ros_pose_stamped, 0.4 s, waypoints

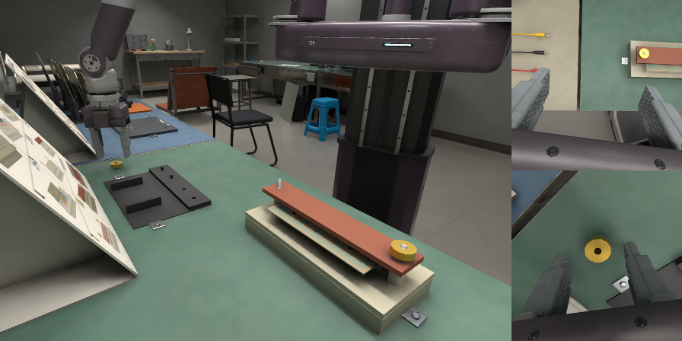R 377 -526 44, 0 0 -100, -70 71 0, 56. L 301 377 352, 53 -23 -82, -40 -92 -1, 94. Base. Camera 749 232 324, -73 -56 -39, -62 79 2
right_pose: {position: {x: 0.3768, y: -0.5263, z: 0.0441}, orientation: {x: -0.380, y: 0.925, z: 0.002, w: 0.001}}
right_gripper: {position: 0.0559}
left_pose: {position: {x: 0.3014, y: 0.3766, z: 0.3522}, orientation: {x: 0.933, y: -0.196, z: 0.297, w: 0.059}}
left_gripper: {position: 0.0940}
base: {forward: 0.0000, left: 0.0000, turn_left: 0.000}

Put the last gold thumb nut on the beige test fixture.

right_pose: {position: {x: 0.3755, y: -0.5255, z: 0.0152}, orientation: {x: -0.380, y: 0.925, z: -0.001, w: 0.002}}
left_pose: {position: {x: 0.3012, y: 0.3766, z: 0.3523}, orientation: {x: 0.932, y: -0.196, z: 0.298, w: 0.059}}
base: {forward: -0.0001, left: 0.0000, turn_left: 0.000}
